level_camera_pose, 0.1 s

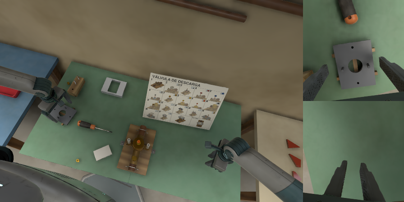R 376 888 133, 1 100 0, 48 0 88, 31. L -407 974 400, 1 100 0, -41 0 -91, 120. Base. Camera 1037, 9 89 45, 100 -10 0
R594722283501600500548500588031 L398744350501600500459500409120 B500500500

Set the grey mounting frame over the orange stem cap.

L395744351500600500459501409120
